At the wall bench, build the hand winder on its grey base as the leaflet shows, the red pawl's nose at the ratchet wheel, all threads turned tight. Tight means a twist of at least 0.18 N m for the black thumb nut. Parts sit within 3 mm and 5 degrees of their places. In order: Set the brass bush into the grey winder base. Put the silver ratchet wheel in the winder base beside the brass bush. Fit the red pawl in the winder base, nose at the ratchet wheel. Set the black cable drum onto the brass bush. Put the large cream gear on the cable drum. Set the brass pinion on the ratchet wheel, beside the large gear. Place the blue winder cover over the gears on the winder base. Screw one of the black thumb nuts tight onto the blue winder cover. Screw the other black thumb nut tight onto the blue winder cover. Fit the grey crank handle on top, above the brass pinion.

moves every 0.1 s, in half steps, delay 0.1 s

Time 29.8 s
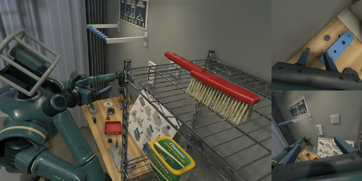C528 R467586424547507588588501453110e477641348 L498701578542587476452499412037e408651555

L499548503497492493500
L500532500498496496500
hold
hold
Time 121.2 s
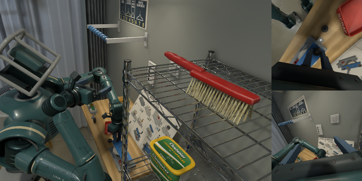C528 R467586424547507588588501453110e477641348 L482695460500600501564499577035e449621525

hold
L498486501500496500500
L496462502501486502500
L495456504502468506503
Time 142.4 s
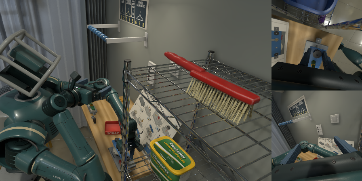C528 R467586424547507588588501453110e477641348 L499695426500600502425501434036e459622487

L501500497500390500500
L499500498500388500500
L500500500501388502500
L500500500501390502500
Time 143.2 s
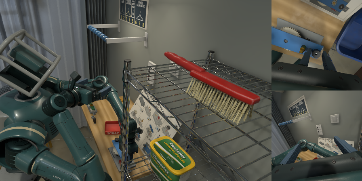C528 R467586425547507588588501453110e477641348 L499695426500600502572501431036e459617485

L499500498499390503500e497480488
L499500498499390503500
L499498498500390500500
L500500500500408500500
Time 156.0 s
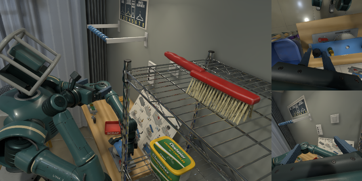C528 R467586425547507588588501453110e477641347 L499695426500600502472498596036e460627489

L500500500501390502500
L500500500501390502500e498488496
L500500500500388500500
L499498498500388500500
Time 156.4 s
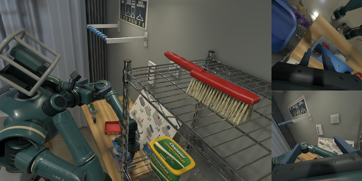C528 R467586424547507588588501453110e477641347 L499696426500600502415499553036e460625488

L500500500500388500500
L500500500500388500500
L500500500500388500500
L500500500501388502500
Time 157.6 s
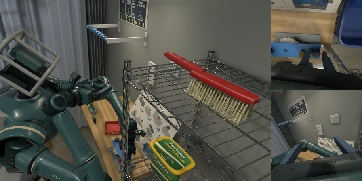C528 R467586424547507588588501453110e477641348 L499695426500600502547502412036e459618485

L500500500500388500500
L500500500500390500500
L500500500501388502500
L500500500499390503500
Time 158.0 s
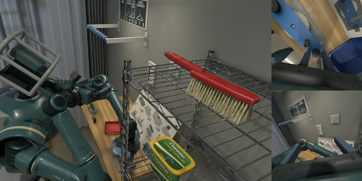C528 R467586424547507588588501453110e477641348 L499695426500600502597500476036e458615484

L499500498498392501500
L499500498500426500500
hold
L500500500500494500500
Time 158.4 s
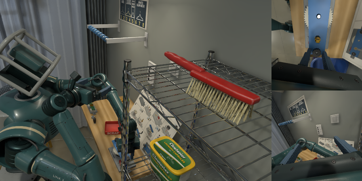C528 R467586424547507588588501453110e477641348 L499695426500600502596499529036e458613483

L501500502500500500464
hold
hold
hold
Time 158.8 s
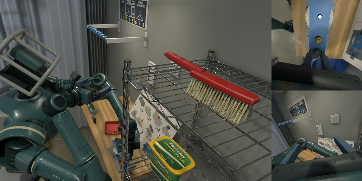C528 R467586424547507588588501453110e477641348 L499695426500600502596499529025e458613483

L502500499500502500500
L502500499500536500500
L503500501500580500500
L503500501499602498500
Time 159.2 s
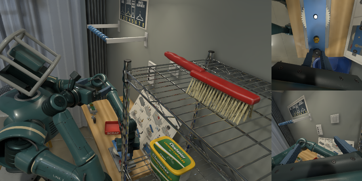C528 R467586425547507588588501453110e477641348 L498695426500600502600500501024e458614483

L503500501499608498500
L503500501499608498500
L505500502499608498500
L505500502499606498500
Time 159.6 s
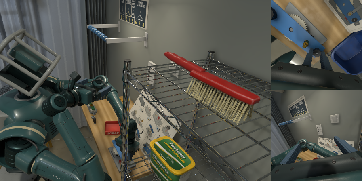C528 R467586424547507588588501453110e477641348 L498695426499600502570502429024e459618485

L505500502498608496500
L507500501498610496500
L506500500499608498500
L506500500497608499500
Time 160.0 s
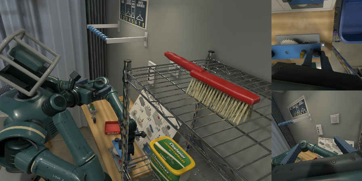C528 R467586425547507588588501453110e477641348 L498695426499600503497503400024e459621486

L506500500497608497500
L506500500497608497500e502504504
L506500500497608499500
L506500498497608499500
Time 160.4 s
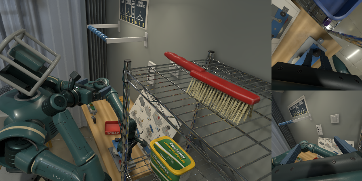C528 R467586425547507588588501453110e477641348 L498695427500600503427502432024e459622487

L506500498497608499500
L506500498497610499500
L505500496497610499500
L503500497497608499500
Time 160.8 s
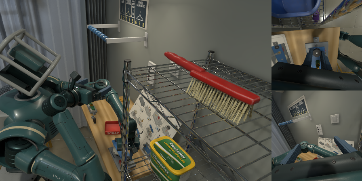C528 R467586425547507588588501453110e477641348 L498695427500600503400500506024e460624488

L503500497497608499500
L501500497497610499500
L501500497497608499500
L501500497497608499500
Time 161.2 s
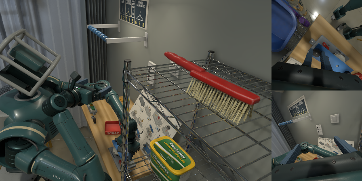C528 R467586424547507588588501453110e477641347 L499695426500600503435498576024e460626488

L499500498497608499500
L500500500497608499500
L500500500497606499500e501498502
L500500500500574500500
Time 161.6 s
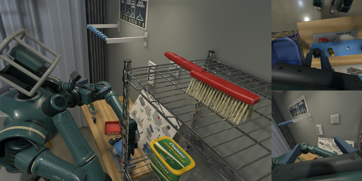C528 R467586424547507588588501453110e477641347 L499695426500600502507498600026e460627489

L498500501500534500500
hold
hold
L499500503500502500511
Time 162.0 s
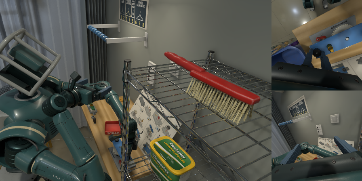C528 R467586424547507588588501453110e477641347 L499695426500600502522498598025e460627489

hold
hold
hold
L500498500
L497474503500498500500
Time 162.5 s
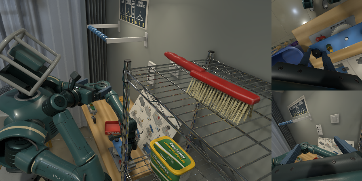C528 R467586424547507588588501453110e477641347 L499695426500600502522498597036e460627489

L493444509501492502503
L476442536500474504500
L455462568500452506506
L443482588499440509500
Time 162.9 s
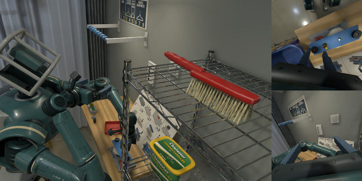C528 R467586424547507588588501453110e477641347 L495686432498600502508498600042e458620499

L438496592498436512503
L437506593498436512500
L438510592497436510503
L440512592495436509500e440494602
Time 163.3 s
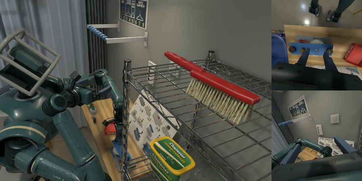C528 R467586424547507588588501453110e477641347 L483685449493600499467499595045e452619517

L440512592495436509503e431498600
L440512592495436509500e419504598
L440512592493436509503
L442512591492436507500
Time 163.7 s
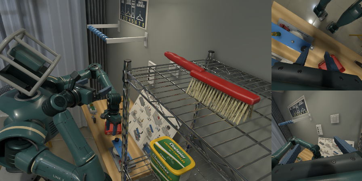C528 R467586424547507588588501453110e477641347 L470687470491599490427500568051e437619539

L442512591492436506503
L443512593493436505500
L445512592493436503503
L446510594492436501500
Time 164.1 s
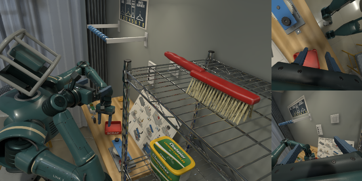C528 R467586425547507588588501453110e477641348 L458690489494598480403500526057e412623557

L446512594492438501504
L444514594492438501500
L444514594492436501500
L444514596493436499500
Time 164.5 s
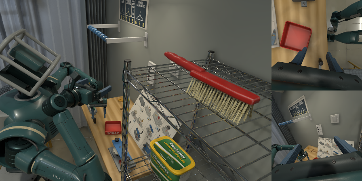C528 R467586425547507588588501453110e477641348 L444693512507596472404499472064e370631562

L446516596492438497500e364532459
L457524578495450498500
L471532555497464499503
L484526530500480500500
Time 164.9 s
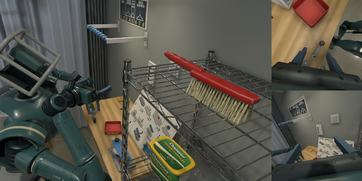C528 R467586425547507588588501453110e477641347 L434697530521594473424499436065e347635555

L494512511
hold
hold
hold
hold
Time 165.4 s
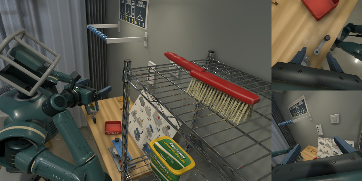C528 R467586424547507588588501453110e477641347 L433699532523594474427499431067e346635554

L497522499500500500473
L496544495
L497550497503498501500
L497542499
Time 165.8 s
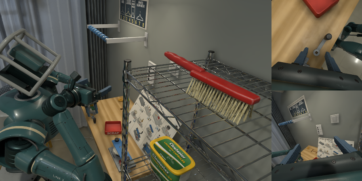C528 R467586425547507588588501453110e477641347 L432707531523594475428499431047e348634555

L498526501
hold
hold
L500500500500500500460
hold
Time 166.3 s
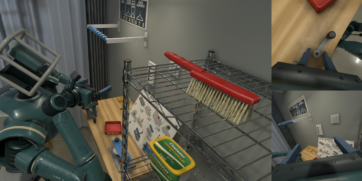C528 R467586424547507588588501453110e477641347 L432710531522594475428499431040e349634555

hold
hold
hold
hold
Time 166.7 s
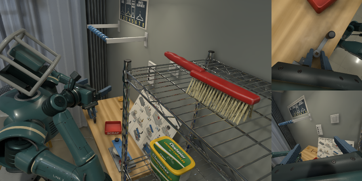C528 R467586424547507588588501453110e477641347 L432710531523594475428499431023e349634555

L500496500
L500476500
L499456498e484506492
L499448498e485510491
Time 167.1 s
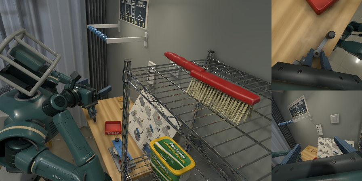C528 R467586425547507588588501453110e477641347 L432705531522594476428499431022e347634554

L499452498e486508493
L500472500
L500492500
hold
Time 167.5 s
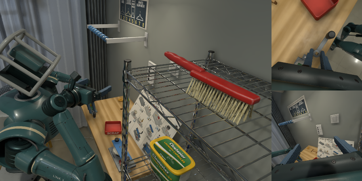C528 R467586424547507588588501453110e477641348 L432699531522594476428499431022e345635554

hold
L517494478500490500500
L536486455498478501500
L547480440500470500500
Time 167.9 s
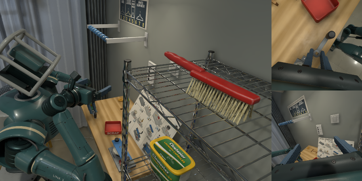C528 R467586425547507588588501453110e477641348 L436697527524594478434499425022e349635556

L550480432500468500500
L552480427500466500500
L554480426498464501500
L552480427498462501500
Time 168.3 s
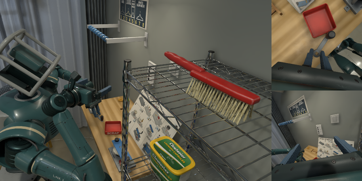C528 R467586425547507588588501453110e477641348 L447693512529595486455500411022e369631562

L549480426500462500500e629472508
L549482426500464500500e636466498
L549482426500464500500
L548484426498464501500
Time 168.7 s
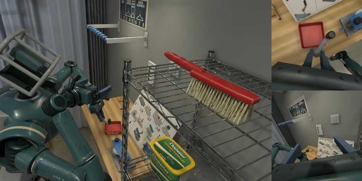C528 R467586425547507588588501453110e477641348 L458689496532595495481501402022e399624561

L546484427498464501500
L546484427500464500500
L547486425500464500500
L547486425500464500500e606480422
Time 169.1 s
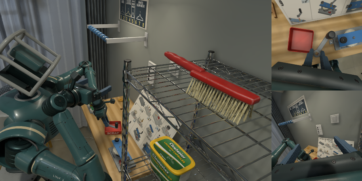C528 R467586425547507588588501453110e477641348 L467686482533594503504502400022e420621553

L546486427500464500500e592484419
L544488428500464500500e580486415
L544490428498464501500
L546488427499464498500
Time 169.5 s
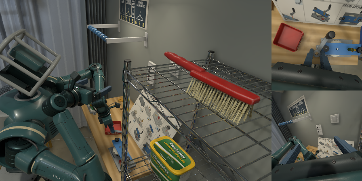C528 R467586424547507588588501453110e477641348 L478683464530594513535502406022e445617530

L545490425499464498500
L546492427500466500500
L546492427500466500500
L544492428500466500500
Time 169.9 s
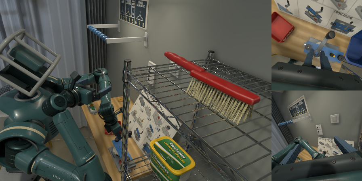C528 R467586425547507588588501453110e477641348 L488681448526594522559502419022e455618509

L541498431499466498500
L531518450499476498500
L519536473499486498500
L509528490
